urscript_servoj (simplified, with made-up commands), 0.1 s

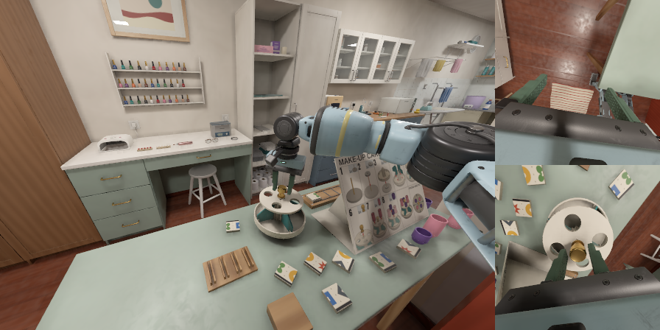R joints 142 42 -109 77 107 -89 81, 599 -314 160, 0 0 -100, 75 66 0, 39. L joints 139 91 -87 127 -77 107 -142, 344 429 169, 1 0 -100, 0 -100 0, 110. Torso joints 361. Base. Camera 215 -34 473, 83 -33 -44, -37 -93 0
right: servoj([2.4822, 0.7322, -1.9085, 1.3441, 1.8593, -1.5582, 1.4149])
right: rq_move(164)
left: servoj([2.4188, 1.5890, -1.5153, 2.2206, -1.3510, 1.8622, -2.4787])
left: rq_move(0)
set_torso([0.361])
set_base([0.000, 0.000, 0.0000])

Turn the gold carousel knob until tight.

right: servoj([2.4581, 0.7344, -1.8732, 1.3401, 1.8371, -1.5762, 0.9394])
left: servoj([2.4166, 1.5893, -1.5175, 2.2209, -1.3530, 1.8597, -2.4793])
set_torso([0.362])
